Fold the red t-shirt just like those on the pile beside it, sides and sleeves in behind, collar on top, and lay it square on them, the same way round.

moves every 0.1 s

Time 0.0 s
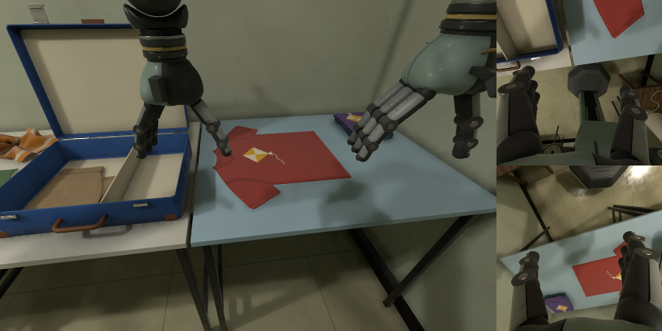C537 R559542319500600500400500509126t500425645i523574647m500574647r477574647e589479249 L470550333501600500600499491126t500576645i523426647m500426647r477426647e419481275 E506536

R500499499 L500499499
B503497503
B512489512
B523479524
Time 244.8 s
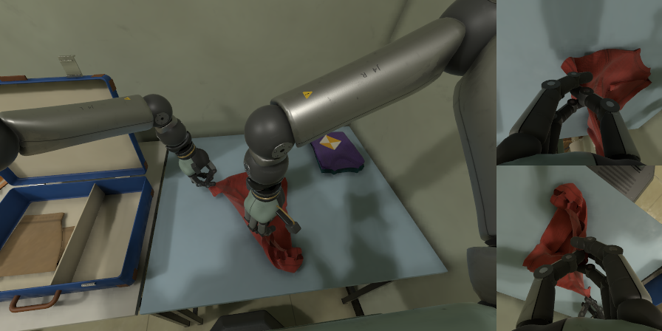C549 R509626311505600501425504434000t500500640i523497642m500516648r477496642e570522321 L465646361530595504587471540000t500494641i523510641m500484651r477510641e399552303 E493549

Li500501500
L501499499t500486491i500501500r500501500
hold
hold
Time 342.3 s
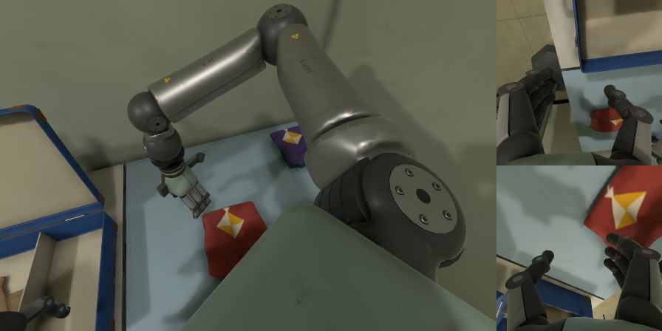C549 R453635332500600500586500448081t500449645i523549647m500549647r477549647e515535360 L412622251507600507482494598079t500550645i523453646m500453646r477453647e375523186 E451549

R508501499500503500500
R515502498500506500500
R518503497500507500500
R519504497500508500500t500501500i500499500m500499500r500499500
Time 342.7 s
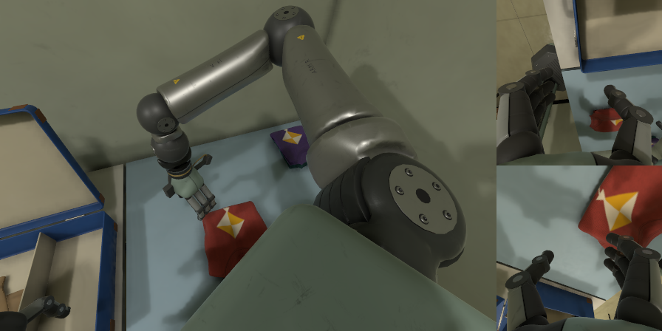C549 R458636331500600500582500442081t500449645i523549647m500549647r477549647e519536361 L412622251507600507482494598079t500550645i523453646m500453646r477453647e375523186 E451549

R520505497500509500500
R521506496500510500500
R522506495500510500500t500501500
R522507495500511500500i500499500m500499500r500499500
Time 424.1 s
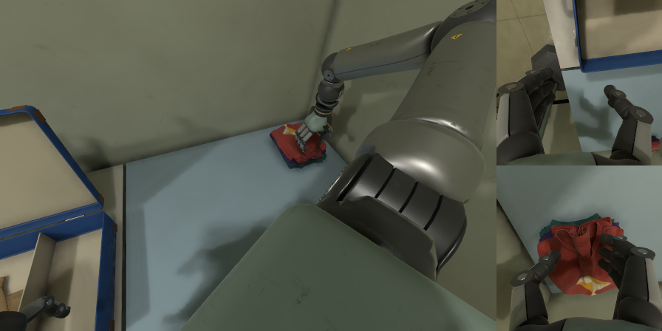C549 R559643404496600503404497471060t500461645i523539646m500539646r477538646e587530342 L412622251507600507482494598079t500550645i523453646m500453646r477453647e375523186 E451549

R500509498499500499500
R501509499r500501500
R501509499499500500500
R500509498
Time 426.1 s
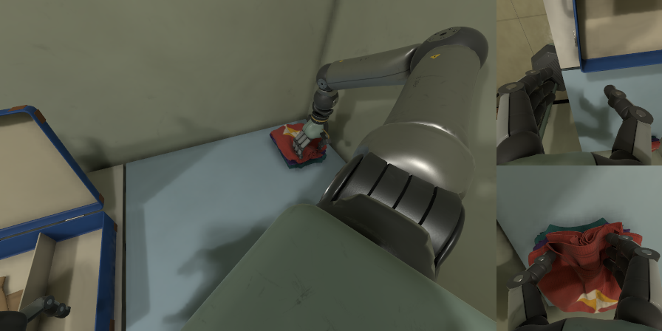C549 R560652404498600499405498470080t500452645i523549647m500551647r477548647e586540346 L411622251507600507482494598079t500550645i523453646m500453646r477453647e374523186 E451549

Rt500495500i500510499m500501500r500510499
R500501497t500497500i500506499m500499500r500508499
Rt500494500i500508499m500503500r500511499
Rt500495500m500503500r500511499
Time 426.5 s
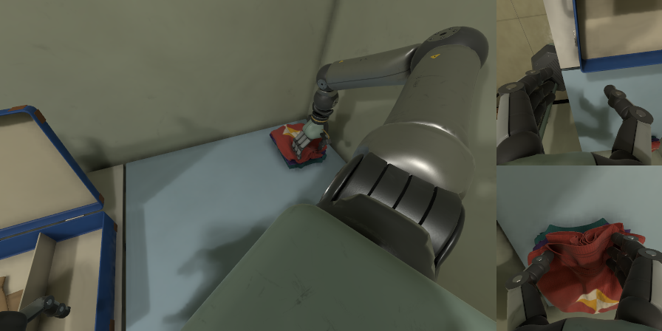C549 R560652404498600499405498470086t500449645i523557646m500553647r477553646e586540346 L412622251507600507482494598079t500550645i523453646m500453646r477453647e375523186 E451549

Rt500495500i500505500m500503500
R500500498t500496500
Ri500500501
Rt500497500i500499501
Ri500497500r500504500
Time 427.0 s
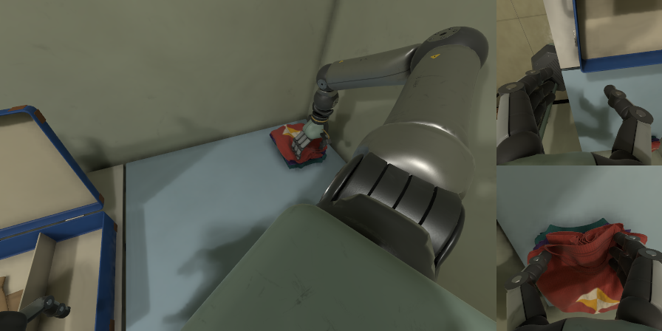C549 R560652404498600499405498470092t500445645i523558647m500555646r477557646e586540346 L412622251507600507482494598079t500550645i523453646m500453646r477453647e375523186 E451549

Rt500502500i500499500m500498500r500499500
Rt500507501i500496501m500496501r500495501
Rt500512500i500494501m500494501r500493501
Rt500511500m500494501
Rt500507500
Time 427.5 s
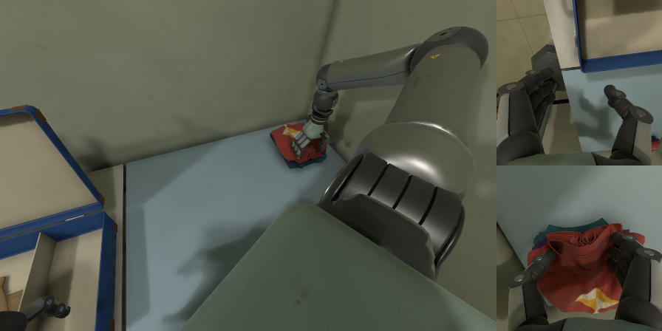C549 R560652404498600499405498469080t500454645i523555647m500552647r477553647e586540346 L412622251507600507482494598079t500550645i523453646m500453646r477453647e375523186 E451549

Rt500502500
Rt500499500i500499500m500498500
Rt500497500r500498500
R502497498t500496500
R502494498m500499500
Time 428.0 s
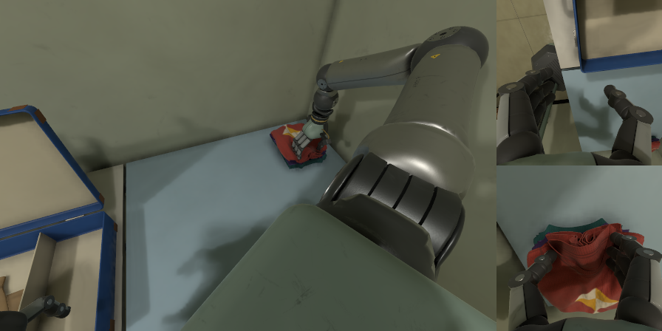C549 R560652404498600499405498469079t500454646i523554647m500551647r477552647e586539345 L412622251507600507482494598079t500550645i523453646m500453646r477453647e375523186 E451549

R501492498r500499500
R500490498t500498500
R500488498t500493500m500502500r500502500
R500488498501500500500m500503500
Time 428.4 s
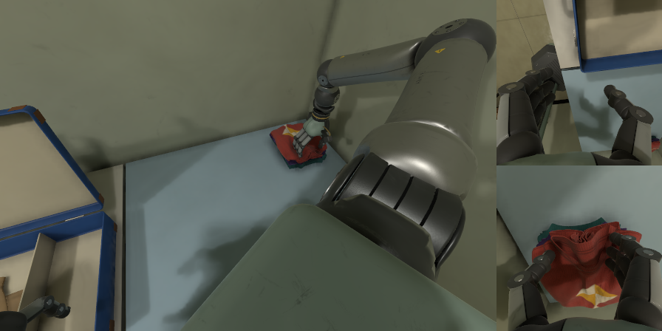C549 R560648404499600499405498469082t500451646i523553647m500551647r477551647e586536345 L412622251507600507482494598079t500550645i523453646m500453646r477453647e375523185 E451549

R500488499502500501500t500493500i500501500m500504500r500504500
R500488499503500501500t500496499m500502499r500502499
R500487499503500501500t500496499i500502499m500503499r500503499
R499487499503500501500t500498500m500502500r500502500
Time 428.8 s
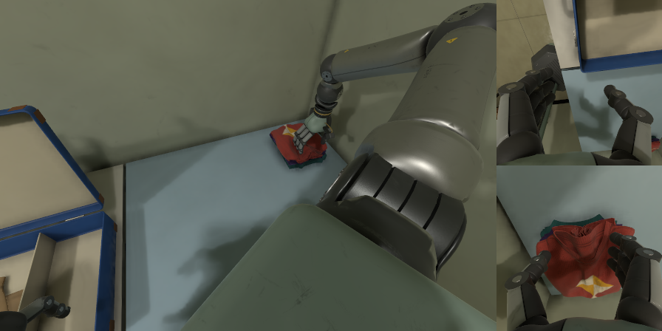C549 R560643404497600503405498469091t500444645i523554647m500554647r477554646e587531342 L412622251507600507482494598079t500550645i523453646m500453646r477453647e375523185 E451549

R498488499503500501500t500497500i500502500m500503500r500503500
R498489499503500501500t500499500i500501500m500501500r500501500
R498488500504500502500t500498500i500502500m500502500r500502500
R499489499503500502500m500501500r500501500
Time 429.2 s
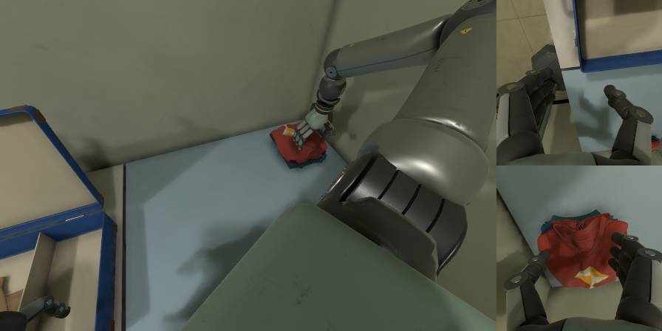C549 R559639404495600508405498469096t500443645i523556647m500556647r477556646e589526340 L412622251507600507482494598079t500550645i523453646m500453646r477453647e375523186 E451549

R498489500503500501500t500497500i500502500m500502500r500502500
R497491500502500501500t500498500
R498491500502500501500i500502500m500502500r500502500
R498493499502500501500
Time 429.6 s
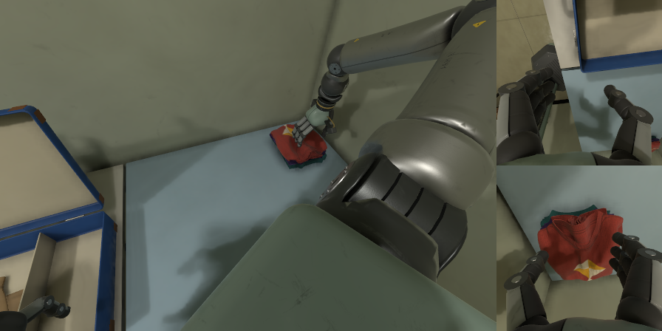C549 R558635405494599511405498469099t500441645i523558647m500558647r477558646e589523337 L412622251507600507482494598079t500550645i523453646m500453646r477453647e375523186 E451549

R499496499
hold
hold
Rt500501500r500499500
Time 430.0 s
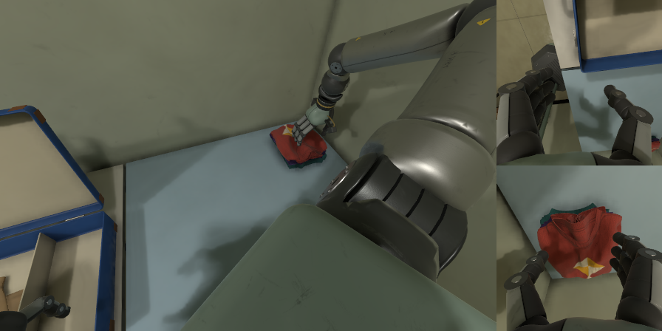C549 R558634405493599512405497469100t500440645i523558647m500559647r477559647e590523337 L412622251507600507482494598079t500550645i523453646m500453646r477453647e375523186 E451549

R501499499501500498500i500499500m500499500
R503499499501500497500t500502500i500498500r500498500
R504499499500500496500t500501500i500499500m500499500r500499500
R504499499501499495500t500506501i500497501m500497501r500497501
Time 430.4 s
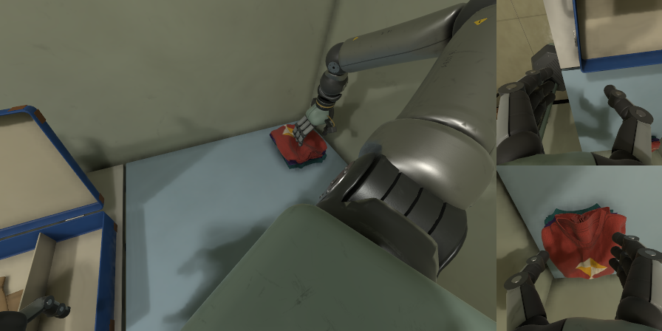C549 R559634406498599513405502469098t500442645i523557647m500558647r477557646e589523338 L412622251507600507482494598079t500550645i523453646m500453646r477453647e375523186 E451549

R504500499501499495500t500502500i500497500m500497500r500497500
R505500499501500495500i500499500m500499500r500498500
R505500499501500494500t500508500i500495500m500496500r500495500
R505499499501500494500t500500499i500499500m500499500r500498500
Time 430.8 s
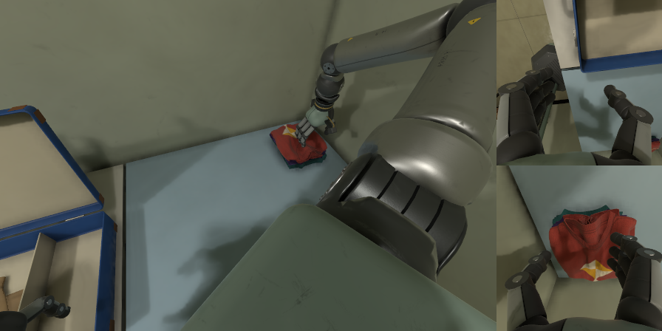C549 R561634406507599515406511468090t500447645i523554647m500554647r477553647e587523339 L412622251507600507482494598079t500550645i523453646m500453646r477453647e375523186 E451549

R504499499501500494500t500502500i500496500m500496500r500495500
R505500500501500494500t500501500i500496500m500496500r500495500
R505500500501499494500t500502500
R505500500501499494500t500503500i500496500m500496500r500495500
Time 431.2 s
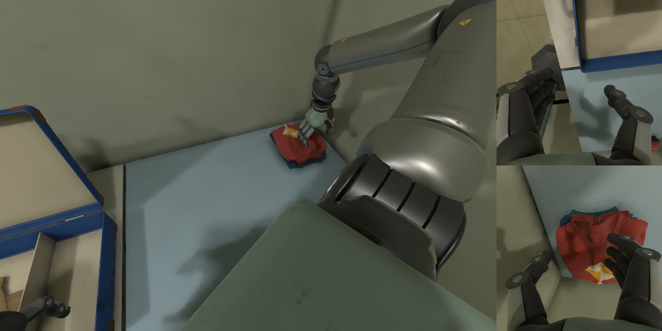C549 R564635406515598516407520468085t500447645i523550647m500551647r477548647e586524341 L412622251507600507482494598079t500550645i523453646m500453646r477453647e375523186 E451549

R506500499501500494500t500503500i500496500m500496500
R505500499501500494500t500503500i500496500m500496500r500495500
R505500499501500494500t500503500i500495500m500496500
R504500499501500495500t500504500i500495500m500496500r500496500
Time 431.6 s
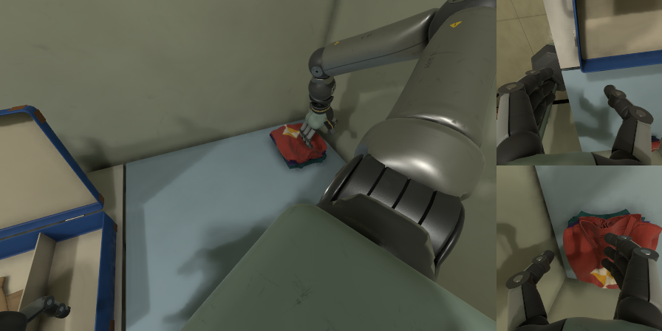C549 R566635407524596517409528468078t500450645i523545647m500546647r477544647e584525343 L412622251507600507482494598079t500550645i523453646m500453646r477453647e375523186 E451549

R504499499501500495500i500495500m500496500
R504499499501500495500t500504500i500496500m500496500r500497500
R504500499500500496500t500504500m500495500
R504500500500500497500
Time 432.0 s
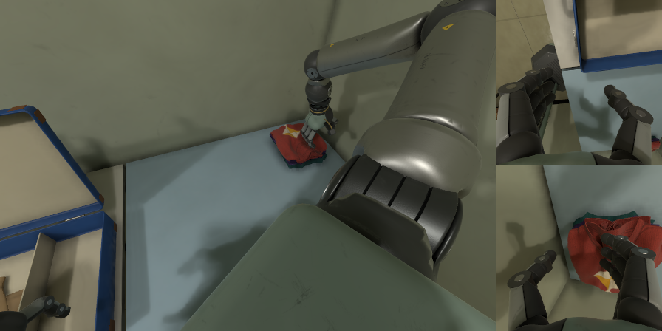C549 R568636407530594518412534469069t500454645i523541647m500541647r477541647e583526344 L412622251507600507482494598079t500550645i523453646m500453646r477453647e375523186 E451549

R502501499500500498500t500503500
R500503499i500498500r500498500
R500505498500499499500t500507499i500496499m500497499r500496499
R501506498499499499500t500502500i500499500m500500499r500499500
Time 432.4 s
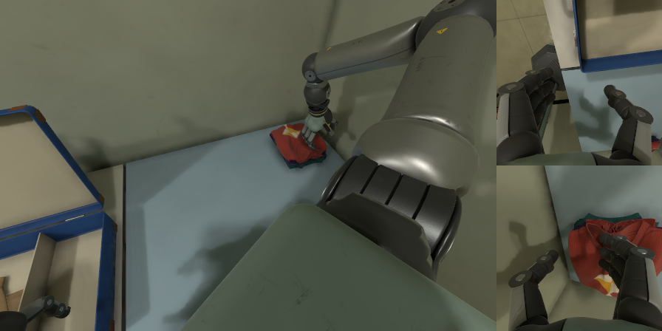C549 R568638407532593517412536468063t500458645i523539646m500539646r477538646e582528346 L412622251507600507482494598079t500550645i523453646m500453646r477453647e375523186 E451549

R500507499t500504500i500499500m500499500r500499500
R500507499499501500500t500499500i500502500m500502500r500502500
R500507498
R500507499499500499500t500499500m500501500
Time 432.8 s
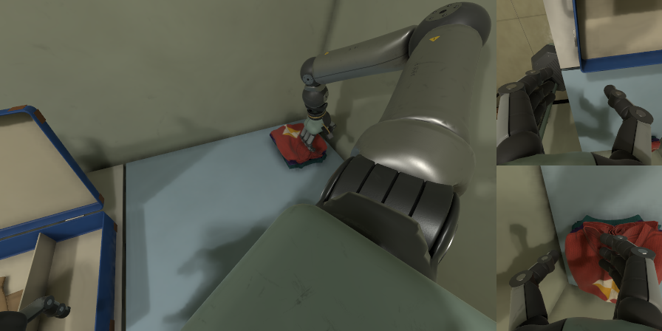C549 R568642407532593515412536468064t500458645i523540646m500540646r477540646e582532347 L412622251507600507482494598079t500550645i523453646m500453646r477453647e375523185 E451549

R500507499499499499500e496508505
R500507499499500500500
R500506499499500500500
R501506498
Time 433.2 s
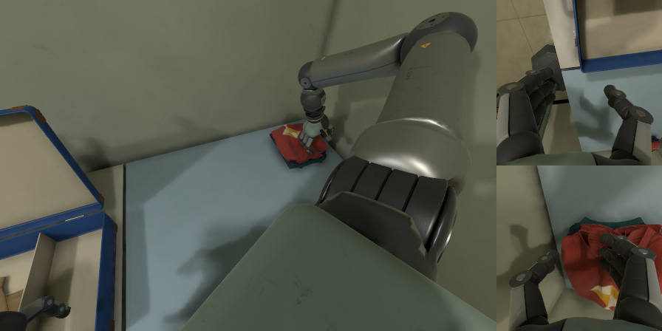C549 R568645407533593514413536467064t500458645i523540646m500540646r477540646e581536348 L412623251507600507482494598079t500550645i523453646m500453646r477453647e375523186 E451549

R501505498499500500500
R500504498
R500502498
R501500498500500499500r500501501
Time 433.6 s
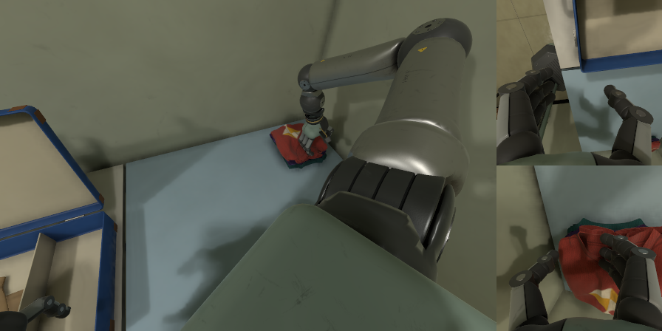C549 R568647407533594513413535466064t500458645i523540646m500540646r477539646e581538349 L412623251507600507482494598079t500550645i523453646m500453646r477453647e375523186 E451549

R501499498
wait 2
Ri500500501
R500500498r500502500
R500501498
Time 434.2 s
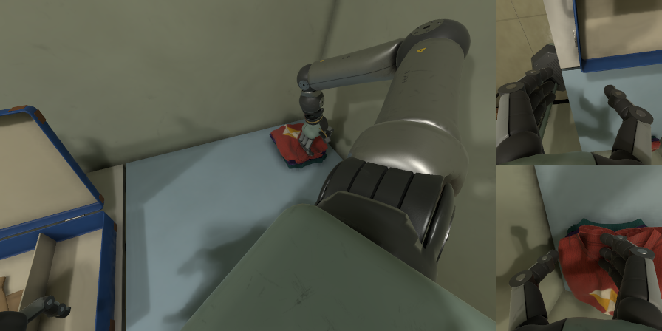C549 R568647407533593513413536467064t500458645i523540647m500540646r477539647e580538349 L412623251507600507482494598079t500550645i523453646m500453646r477453647e375523186 E451549

R501501498
R501501498i500501500r500503500
R501501498
R501501498
Rr500504500
hold
Ri500502500
R501499498
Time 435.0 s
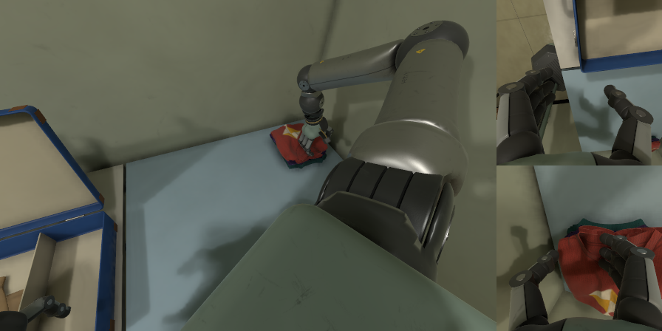C549 R568648407533593513413536467064t500458645i523540647m500540646r477539646e580539350 L412623251507600507482494598079t500550645i523453646m500453646r477453647e375523186 E451549

R501494498m500501501r500504501
R501487498r500504501
R501482498
R500479498501500500500t500498500i500502500m500501500r500504500
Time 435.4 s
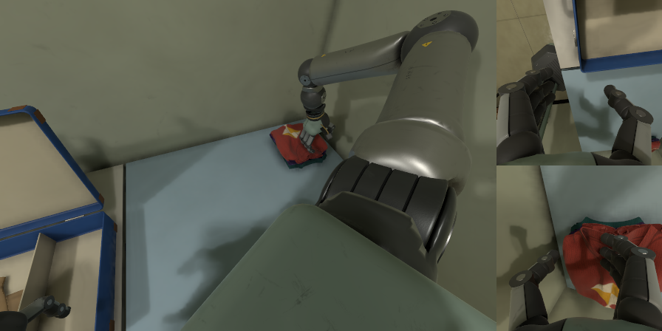C549 R568642407533593513413536466065t500458645i523541647m500541647r477543647e581535348 L412622251507600507482494598079t500550645i523453646m500453646r477453647e375523185 E451549

R498479497502500501500t500497500m500502500r500501500
R495478496503500501500
R491478494504500501500t500495500i500504500m500504500r500502500
R488479492504500502500t500498500i500502500m500502500r500500499
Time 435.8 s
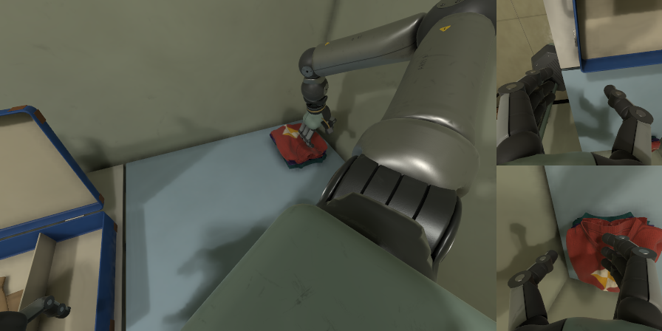C549 R565633406532593518412536468071t500455645i523544647m500544647r477544647e582527345 L412622251507600507482494598079t500550645i523453646m500453646r477453647e375523186 E451549

R486482491504500502500t500495500i500505500m500505500r500504500
R485485490504500502500t500498500i500502500m500502500r500501500
R484488491502500502500t500495500i500505500m500505500r500505500
R484490491500500503500t500498500i500502500m500502500r500502500
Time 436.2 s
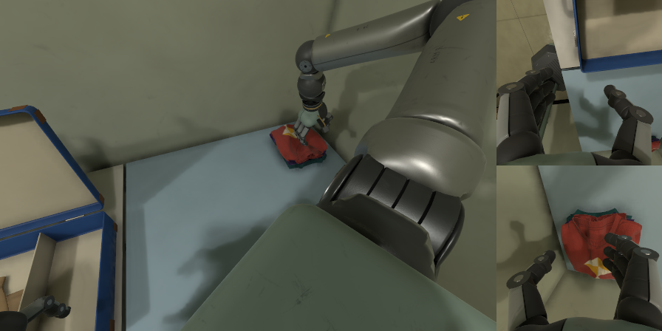C549 R558627402528593522411534470078t500452645i523547647m500547647r477547647e583523343 L412622251507600507482494598079t500550645i523453646m500453646r477453647e375523186 E451549

R483492490499500503500t500495500i500505500m500505500r500505500
R482492489499499503500t500498500i500501500m500501500r500501500
R482492489499499504500t500495500i500504500m500504500r500504500
R481491489499500504500t500498500i500501500m500501500r500501500
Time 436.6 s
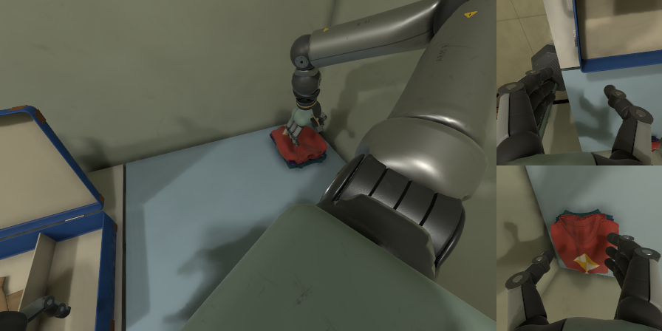C549 R550624398523595520410529468084t500448645i523550647m500550647r477550647e583522342 L412623251507600507482494598079t500550645i523453646m500453646r477453647e375523186 E451549

R480492488499500503500t500495500i500504500m500504500r500505500e494491500
R480493487500500503500t500499500i500501500m500501500r500501500e490486500
R479493486499500504500t500496500i500504500m500504500r500504500e493490500
R478494486499499504500t500499499i500502499m500502499r500501499e496497501
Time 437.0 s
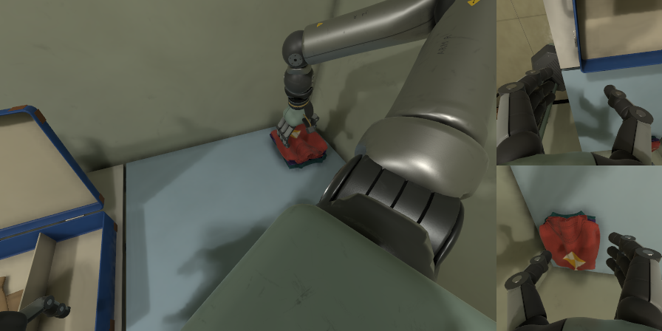C549 R541621393518596519408524468090t500445645i523553647m500553647r477553647e581517342 L412622251507600507482494598079t500550645i523453646m500453646r477453647e375523186 E451549

R477494486499499504500t500495499i500505499m500505499r500504499
R478495485499500503500t500498500i500501500m500501500r500501500
R477495485500500503500t500495500i500504500m500504500r500504500
R476495485500499504500t500499500i500500501m500500499r500501500e492494502
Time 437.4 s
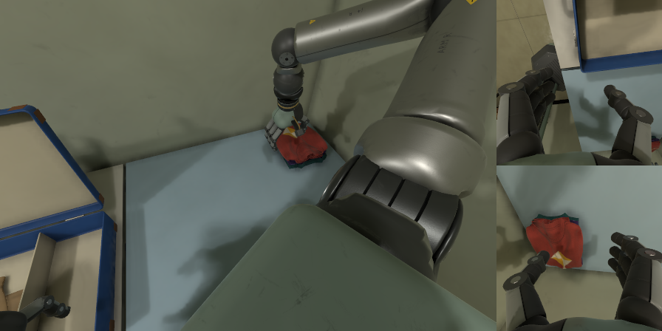C549 R530619387513597519408519467097t500442645i523557647m500557647r477556647e579517342 L412622251507600507482494598079t500550645i523453646m500453646r477453647e375523186 E451549

R477496485499499504500t500497500i500503500m500503500r500503500e489492502
R477496484499500503500t500499500i500501500m500501500r500501500
R476496484499500503500t500496500i500504500m500504500r500504500
R476496485499499503500t500499500i500501500m500501500r500501500
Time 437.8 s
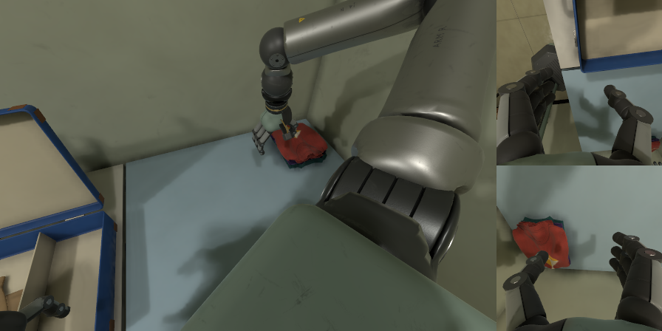C549 R519618380509598518407514466101t500440645i523559647m500559647r477559647e575514344 L412622251507600507482494598079t500550645i523453646m500453646r477453647e375523186 E451549

R477497485499499503500t500496500i500504500m500504500r500504500
R477498484500500503500t500499500i500501500m500501500r500501500
R478498485500500503500t500495500i500504500m500504500r500504500
R479498486499499503500t500499500i500501500m500501500r500501500
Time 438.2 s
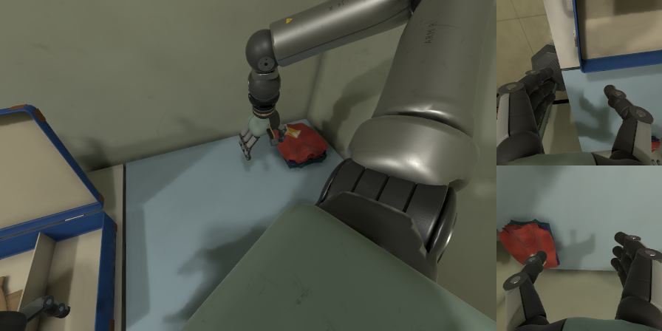C549 R509617374505598517407510465107t500437645i523562647m500562647r477561647e570513346 L412622251507600507482494598079t500550645i523453646m500453646r477453647e375523186 E451549

R480498487499500503500t500496500i500504500m500504500r500504500
R480499486500500503500t500499500i500501500m500501500r500501500
R481499486t500496500i500504500m500504500r500504500
R484499489499500502500t500493500i500506500m500506500r500507500
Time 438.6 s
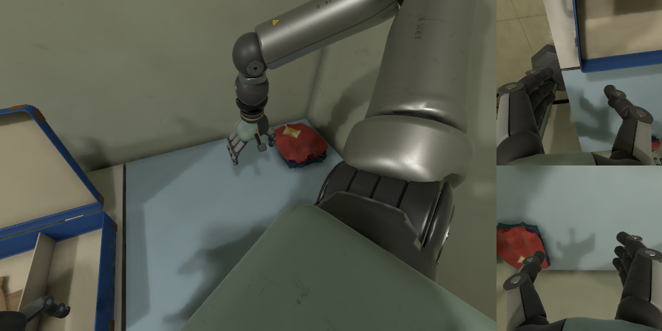C549 R500617369502599517407507465113t500434645i523565647m500565647r477565647e564511347 L412622251507600507482494598079t500550645i523453646m500453646r477453647e375523186 E451549

R491499493t500493501i500509499m500507500r500507500
R498499497t500492500i500507500m500506500r500507500
Rt500496500m500505500
Rt500497500r500503500
